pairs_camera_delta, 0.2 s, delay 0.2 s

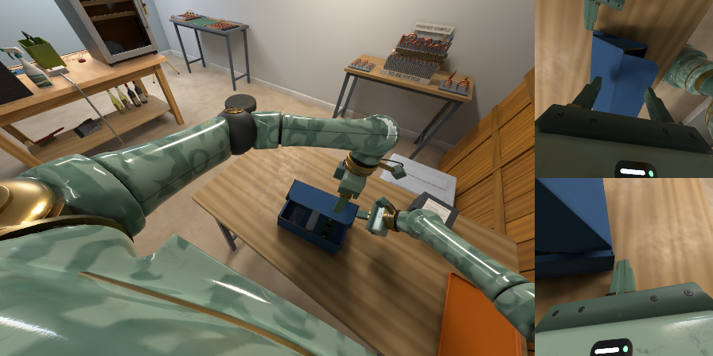R 328 135 680, -51 1 86, 46 -84 29, 0. L 213 60 516, -5 69 72, -47 62 -63, 74. Base. Camera 663, 0 -63 -78

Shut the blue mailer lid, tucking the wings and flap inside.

R: position x=-11 y=+3 z=+0 rotation rx=+0.1 ry=+0.2 rz=+0.1 | L: position x=-8 y=+39 z=+31 rotation rx=-0.5 ry=-0.2 rz=+0.3 grip=+2 | base forward=+0 left=+0 turn_left=+0.0
